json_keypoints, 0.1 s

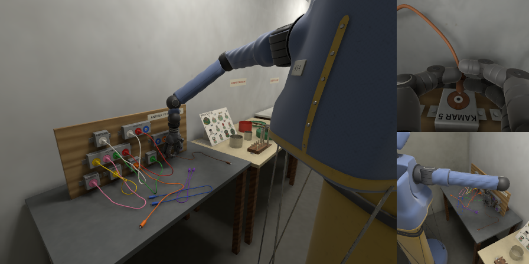R 515 -721 56, 8 -8 -99, 74 67 0, 0, tips 0 -14 160, 15 3 159, -15 12 160. Base. Camera 501 461 610, -13 -94 -31, -99 13 0
{"arm": {"points": [505.9, -711.2, 175.7, 507.9, -727.8, 56.5, 522.6, -714.3, 56.5], "thumb": [0.0, -13.5, 159.7], "index": [15.2, 3.2, 159.2], "middle": [-15.2, 11.8, 159.8]}, "base": [0.0, 0.0, 0.000]}

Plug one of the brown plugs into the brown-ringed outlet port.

{"arm": {"points": [507.8, -712.8, 175.8, 509.8, -730.8, 56.8, 524.7, -717.5, 56.7], "thumb": [0.0, 10.4, 141.4], "index": [15.2, -12.1, 148.0], "middle": [-15.2, -9.2, 147.7]}, "base": [-0.1, 0.0, 0.000]}
